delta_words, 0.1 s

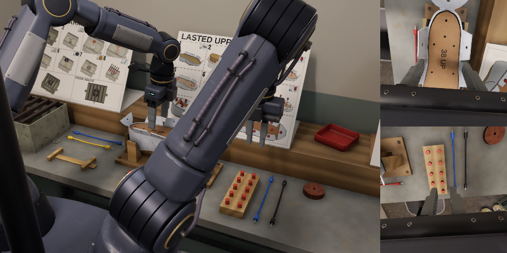R 171 502 833, 0 100 0, 92 0 -40, 22. L -90 531 1003, -11 99 4, 40 0 92, 69. Base. Camera 689, 0 49 87, 100 -1 0

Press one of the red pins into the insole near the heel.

R left 27 down 36 near 21 tipaway 0 L left 33 up 21 away 8 tipright 1 close 40 B500500500
